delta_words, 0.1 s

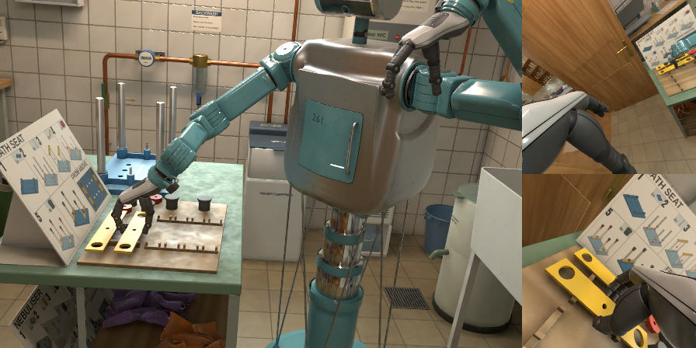R -277 576 1177, 0 100 0, -100 0 0, 39, tips 15 20 125, 21 73 125, 4 74 125. L 281 136 912, 0 100 0, 89 1 45, 96, tips 15 12 123, 21 -106 124, 4 -106 125. Base. Camera 610, 2 33 94, 100 -8 0

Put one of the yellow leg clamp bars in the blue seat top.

R left 3 up 27 away 2 tipaway 0 close 15t500506499i499496499m500496499 L right 0 B500500500
